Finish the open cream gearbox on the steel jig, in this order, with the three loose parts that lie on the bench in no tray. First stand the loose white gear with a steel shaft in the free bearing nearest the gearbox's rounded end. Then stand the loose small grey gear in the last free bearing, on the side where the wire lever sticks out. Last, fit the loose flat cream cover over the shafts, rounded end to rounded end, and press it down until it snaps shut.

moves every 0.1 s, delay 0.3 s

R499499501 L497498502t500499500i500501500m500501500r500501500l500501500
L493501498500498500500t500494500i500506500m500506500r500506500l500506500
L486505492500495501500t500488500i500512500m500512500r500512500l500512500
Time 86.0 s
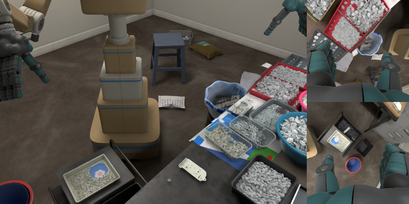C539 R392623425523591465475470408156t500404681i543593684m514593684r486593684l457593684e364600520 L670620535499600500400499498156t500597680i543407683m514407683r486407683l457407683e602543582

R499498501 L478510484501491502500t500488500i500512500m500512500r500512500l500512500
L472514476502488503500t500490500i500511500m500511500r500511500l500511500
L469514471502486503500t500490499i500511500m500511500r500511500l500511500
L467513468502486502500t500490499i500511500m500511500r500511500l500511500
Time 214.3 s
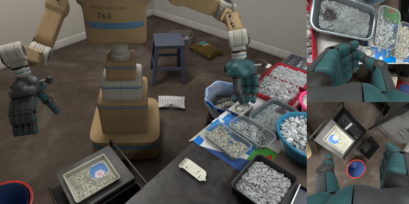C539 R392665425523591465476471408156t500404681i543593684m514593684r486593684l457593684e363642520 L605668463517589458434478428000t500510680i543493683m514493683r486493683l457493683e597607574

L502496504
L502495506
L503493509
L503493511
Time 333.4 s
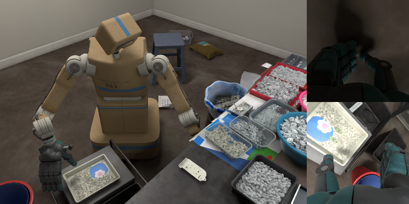C539 R392759425522591466476471407156t500404681i543593684m514593684r486593684l457593684e344739511 L583858450495600497416494447009t500520680i543485683m514485683r486485683l457485683e557743513

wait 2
Lt500499500
Lt500498500i500501500m500501500r500501500l500501500
Lt500495498i500502499m500502499r500502499l500502499
Lt500494498i500503499m500503499r500503499l500503499
Li500503499m500503499r500503499l500503499
Lt500496499
L499497501t500504503i500499501m500499501r500499501l500499501
Lt500501503i500502501m500502501r500502501l500502501
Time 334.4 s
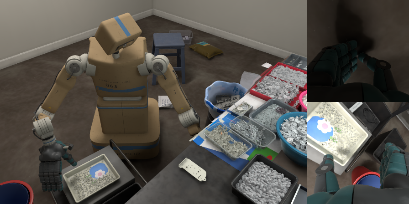C539 R392759425522591466476471407156t500404681i543593684m514593684r486593684l457593684e344739511 L583858450495600497416494447001t500514678i543487683m514487683r486487683l457487683e556743513

Lt500500502i500503501m500503501r500503501l500503501
Lt500497501i500504500m500504500r500504500l500504500
Lt500499500i500501500m500501500r500501500l500501500
Lt500496498i500502499m500502499r500502499l500502499
Lt500492497i500503499m500503499r500503499l500503499
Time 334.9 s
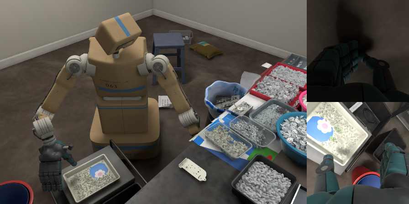C539 R392759425522591466476471407156t500404681i543593684m514593684r486593684l457593684e344739511 L583858450495600497416494447000t500514680i543490683m514490683r486490683l457490683e556743513

Lt500492497
Lt500495498
Lt500494498i500502499m500502499r500502499l500502499
Lt500496498
Lt500495498
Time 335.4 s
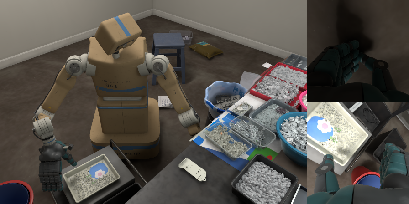C539 R392759425522591466476471407156t500404681i543593684m514593684r486593684l457593684e344739511 L583858450495600497416494447000t500510679i543493683m514493683r486493683l457493683e556743513

Lt500497499i500501500m500501500r500501500l500501500
Lt500499500
hold
L500495502
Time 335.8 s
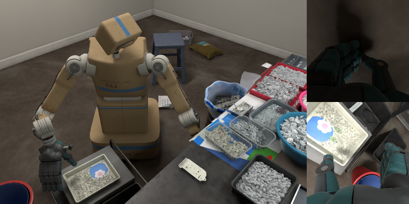C539 R392759425522591466476471407156t500404681i543593684m514593684r486593684l457593684e344739511 L583858450495600497416494447000t500509679i543493683m514493683r486493683l457493683e556743513

L500493502t500497499
L500492504t500496498i500502499m500502499r500502499l500502499
L499492505t500495498
L499494507i500503499m500503499r500503499
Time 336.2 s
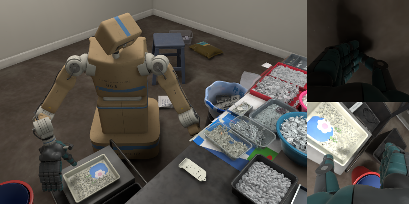C539 R392759425522591466476471407156t500404681i543593684m514593684r486593684l457593684e344739511 L583858450495600497416494447000t500510679i543493683m514493683r486493683l457493683e557743513

L499494507t500494497l500503499
L500495508
L500496506t500498500i500501500m500501500r500501500l500501500
L500499505t500500501i500501500m500501500r500501500l500501500
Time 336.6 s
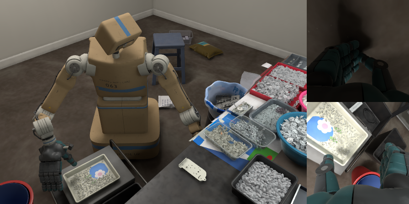C539 R392759425522591466476471407156t500404681i543593684m514593684r486593684l457593684e344739511 L583856452495600497416494447000t500510679i543493683m514493683r486493683l457493683e559745519

L500500502i500501500m500501500r500501500l500501500
L499501501t500499500
L499500500
Ll500501500
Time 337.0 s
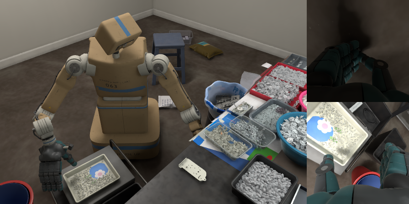C539 R392759425522591466476471407156t500404681i543593684m514593684r486593684l457593684e344739511 L583855454495600497416494447000t500510680i543493683m514493683r486493683l457493683e560745522

hold
hold
hold
hold
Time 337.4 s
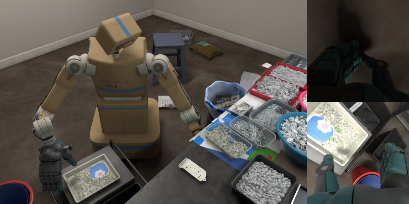C539 R392759425522591466476471407156t500404681i543593684m514593684r486593684l457593684e344739511 L583856454495600497416494447000t500510680i543493684m514493684r486493684l457493684e559745521

L500494501
L500489502
L501484507
L501483512
L500488510
hold
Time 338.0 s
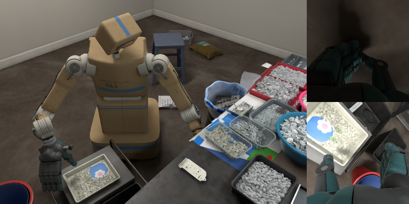C539 R392759425522591466476471407156t500404681i543593684m514593684r486593684l457593684e344739511 L583854455495600497416494447000t500510680i543493684m514493684r486493684l457493684e561745523

hold
hold
hold
hold
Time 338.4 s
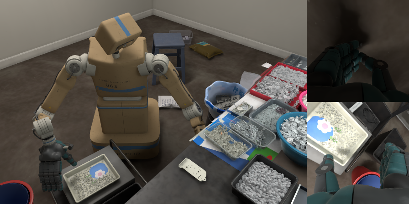C539 R392759425522591466476471407156t500404681i543593684m514593684r486593684l457593684e344739511 L583850458495600497416494447000t500510680i543493684m514493684r486493684l457493684e564746531

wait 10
L494500491t500499500
L489502482t500502500i500498500m500498500r500498500l500498500
L486502478t500509500i500491500m500491500r500491500l500491500
L487502481t500513500i500487500m500487500r500487500l500487500
L492500488t500512500i500489500m500489500r500489500l500489500
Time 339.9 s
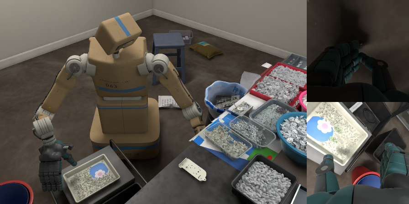C539 R392759425522591466476471407156t500404681i543593684m514593684r486593684l457593684e344739511 L583851457495600497416494447000t500510680i543493684m514493684r486493684l457493684e563746529

L496498496
hold
hold
L500501501
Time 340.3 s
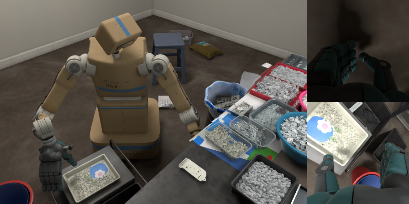C539 R392759425522591466476471407156t500404681i543593684m514593684r486593684l457593684e344739511 L578853448495600497416494447012t500520680i543482684m514482684r486482684l457482684e558745519

L500505501
L500504500
L500501499
L500499499
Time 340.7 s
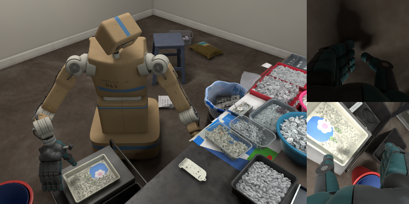C539 R392759425522591466476471407156t500404681i543593684m514593684r486593684l457593684e344739511 L578853448495600497416494447019t500524680i543479684m514479684r486479684l457479684e557746519

L500499498
L499499497
L499499497
L500499498
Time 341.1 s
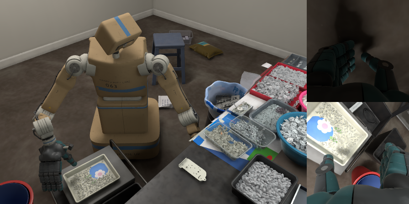C539 R392759425522591466476471407156t500404681i543593684m514593684r486593684l457593684e344739511 L578856448495600497416494447019t500524680i543479684m514479684r486479684l457479684e556745516

L499499498
L499500498
L499500499
L499497498
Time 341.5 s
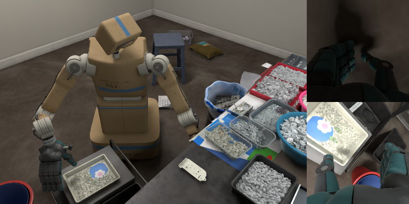C539 R392759425522591466476471407156t500404681i543593684m514593684r486593684l457593684e344739511 L578856446495600497416494447019t500524680i543479684m514479684r486479684l457479684e555744513

L499496499
L500492499
L501488501
L506486508
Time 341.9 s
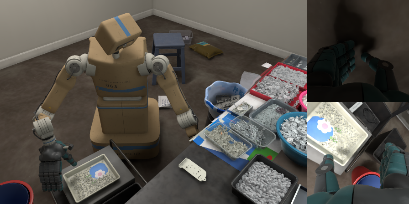C539 R392759425522591466476471407156t500404681i543593684m514593684r486593684l457593684e344739511 L578857445495600497416494447019t500524680i543479684m514479684r486479684l457479684e554743510

L509488515
L512493519
L511497518
L507499512
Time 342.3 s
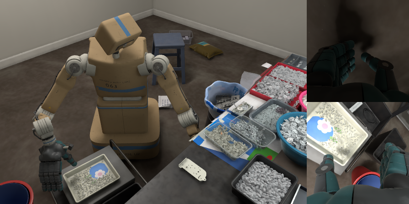C539 R392759425522591466476471407156t500404681i543593684m514593684r486593684l457593684e344739511 L578855445495600497416494447019t500524680i543479684m514479684r486479684l457479684e556744514

hold
hold
hold
hold
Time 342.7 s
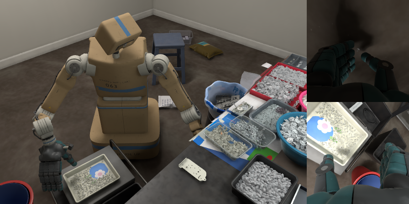C539 R392759425522591466476471407156t500404681i543593684m514593684r486593684l457593684e343739511 L583853453495600497416494447019t500524680i543479684m514479684r486479684l457479684e561745522

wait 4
L500502501500497500500t500495500i500506500m500506500r500506500l500506500
L499507501500495500500
L499508501499496500500
L500506501t500499500i500501500m500501500r500501500l500501500
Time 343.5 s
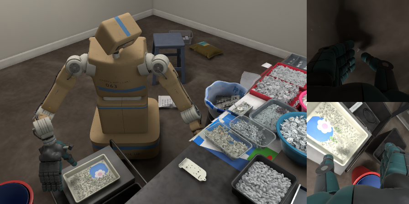C539 R392759425522591466476471407156t500404681i543593684m514593684r486593684l457593684e344739511 L583853453495600497416494446019t500524680i543479684m514479684r486479684l457479684e561745522

L500503501t500496499i500502499m500502499r500502499l500502499
L499499500t500499500i500501500m500501500r500501500l500501500
Lt500496498i500502499m500502499r500502499l500502499
Lt500494498i500503499m500503499r500503499l500503499
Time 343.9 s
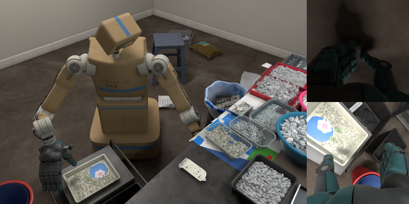C539 R392759425522591466476471407156t500404681i543593684m514593684r486593684l457593684e344739511 L583858453495600496419493442010t500520680i543485684m514485684r486485684l457485684e559745519

Lt500499500i500499500m500499500r500499500l500499500
hold
Li500498501m500498501r500498501l500498501
hold
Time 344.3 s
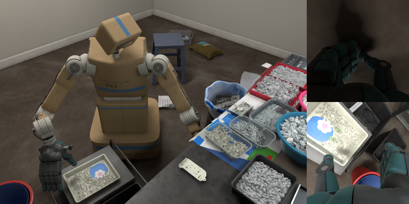C539 R392759425522591466476471407156t500404681i543593684m514593684r486593684l457593684e344739511 L583858453495600496419494442004t500516679i543487683m514487683r486487683l457487683e558745518

Lt500501501
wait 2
Lt500496500i500505500m500505500r500505500l500505500
L500498501t500495500
Li500505500m500505500r500505500l500505500
L499498500500499500500t500495500i500504500m500504500r500504500l500504500
Lt500499500i500501500m500501500r500501500l500501500
Lt500496498i500502499m500502499r500502499l500502499
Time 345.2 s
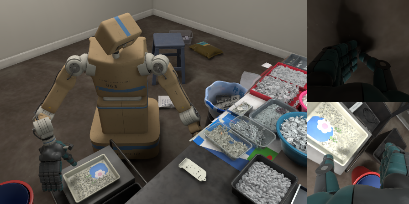C539 R392759425522591466476471407156t500404681i543593684m514593684r486593684l457593684e344739511 L584858453495600496418494442002t500516680i543488684m514488684r486488684l457488684e558745518

Lt500493497i500504499m500504499r500504499l500504499
L499498501t500492497i500504499m500504499r500504499l500504499
Li500503499m500503499r500503499l500503499
Lt500495498
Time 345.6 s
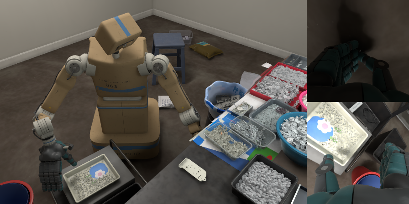C539 R392759425522591466476471407156t500404681i543593684m514593684r486593684l457593684e344739511 L583858453495600497419494442000t500512680i543491683m514491683r486491683l457491683e558744518

Lt500494498i500503499m500503499r500503499l500503499
hold
L499497501
L499495501
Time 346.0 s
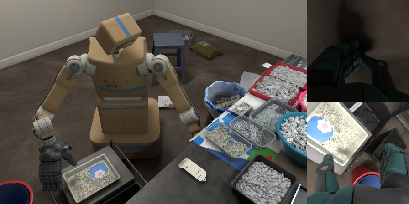C539 R392759425522591466476471407156t500404681i543593684m514593684r486593684l457593684e344739511 L583858453495600496419494442000t500509679i543493683m514493683r486493683l457493683e558745518

L500492501
L500489504t500495498
L499487508
L499488511
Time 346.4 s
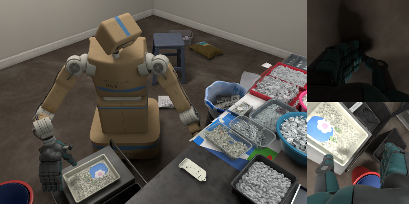C539 R392759425522591466476471407156t500404681i543593684m514593684r486593684l457593684e344739511 L583858453495600496419494442000t500509679i543494683m514494683r486494683l457494683e558745518

L500489509
L500493505
hold
L499498501
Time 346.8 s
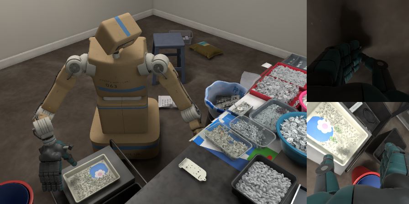C539 R392759425522591466476471407156t500404681i543593684m514593684r486593684l457593684e344739511 L583854456496600496419494442000t500509679i543493683m514493683r486493683l457493683e561746526

Lt500499500i500501500m500501500r500501500l500501500
Lt500501500i500501500m500501500l500501500
Lt500501500i500501500m500500499r500500499l500501500
Li500501500m500500499r500500499l500501500
hold
Lt500499500i500501500l500501500
L500496500t500498500m500501500r500501500
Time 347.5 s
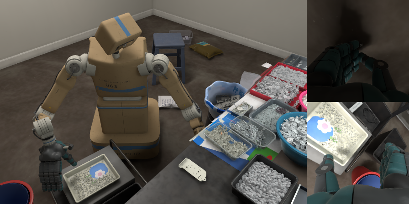C539 R392759425522591466476471407156t500404681i543593684m514593684r486593684l457593684e344739511 L583852457495600496419494442000t500511679i543493683m514493683r486493683l457493683e563746528

L500491500
L500487501
Lt500499500
L500496500
hold
Li500500499l500500499
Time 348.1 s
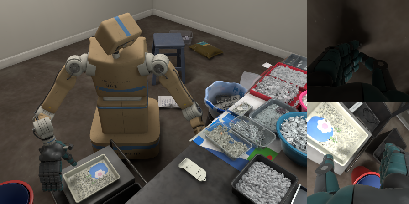C539 R392759425522591466476471407156t500404681i543593684m514593684r486593684l457593684e344739511 L583850457495600496419494442000t500510680i543493684m514493684r486493684l457493684e564746530

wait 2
Lt500503499i500501499m500501499r500501499l500501499
hold
Lt500503499i500501499m500501499r500501499l500501499
Lt500503499i500501499m500501499r500501499l500501499
Lt500504500i500501499m500501499r500501499l500501499
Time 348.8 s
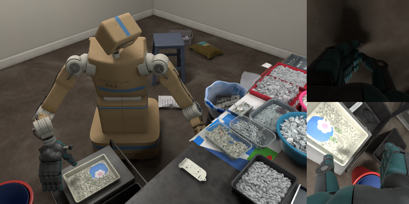C539 R392759425522591466476471407156t500404681i543593684m514593684r486593684l457593684e344739511 L583850457495600496419494442000t500511680i543493683m514493683r486493683l457493683e564745530

Lt500505500i500502499m500502499r500502499l500502499
Lt500505501i500502499m500502499r500502499l500502499
Lt500506501i500502499m500502499r500502499l500502499
Lt500506501i500501499m500501499r500501499l500501499
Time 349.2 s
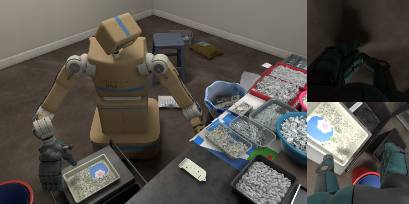C539 R392759425522591466476471407156t500404681i543593684m514593684r486593684l457593684e344739511 L583850457495600496419494442000t500514679i543494682m514494682r486494682l457494682e564745530

Lt500506501i500501499m500501499r500501499l500501499
Lt500506500i500501499m500501499r500501499l500501499
Lt500506500i500501499m500501499r500501499l500501499
Lt500506500i500501499m500501499r500501499l500501499
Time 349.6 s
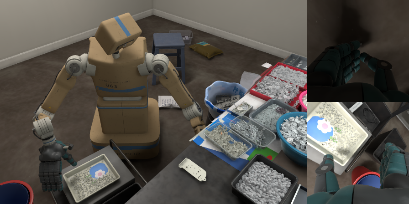C539 R392759425522591466476471407156t500404681i543593684m514593684r486593684l457593684e344739511 L583850457495600496419494442000t500520680i543496681m514496681r486496681l457496681e564745530

Lt500506501i500501499m500501499r500501499l500501499
Lt500507501i500501499m500501499r500501499l500501499
Lt500507501i500501499m500501499r500501499l500501499
Lt500506500i500501499m500501499r500501499l500501499
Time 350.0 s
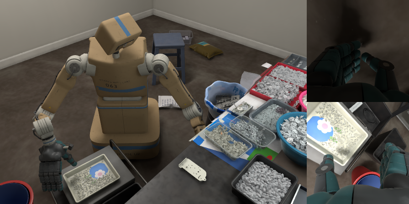C539 R392759425522591466476471407156t500404681i543593684m514593684r486593684l457593684e344739511 L583850457495600496419494442003t500526680i543498680m514498680r486498680l457498680e564745530

Lt500506500i500502499m500502499r500502499l500502499
Lt500508501i500506497m500506497r500506497l500506497
Lt500508501i500506497m500506497r500506497l500506497
Lt500508500i500505497m500505497r500505497l500505497
